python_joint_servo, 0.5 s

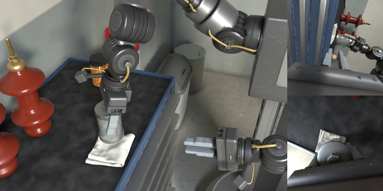R joints -16 131 6 122 -59 11 10, 413 -526 90, 14 -21 -97, -80 -60 1, 70. L joints 72 -2 -94 99 -5 -16 -16, 401 -297 60, 3 -98 -17, 1 -17 99, 20. Torso joints 706. Camera 934 -201 656, -72 -30 -62, -35 93 -4
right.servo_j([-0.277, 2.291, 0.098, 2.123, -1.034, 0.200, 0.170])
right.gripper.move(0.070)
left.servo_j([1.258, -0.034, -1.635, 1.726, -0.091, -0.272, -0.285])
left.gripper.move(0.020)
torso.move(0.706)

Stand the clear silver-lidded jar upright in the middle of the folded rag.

right.servo_j([-0.414, 2.301, 0.147, 2.085, -0.967, 0.137, 0.153])
right.gripper.move(0.064)
left.servo_j([1.258, -0.033, -1.635, 1.726, -0.091, -0.270, -0.285])
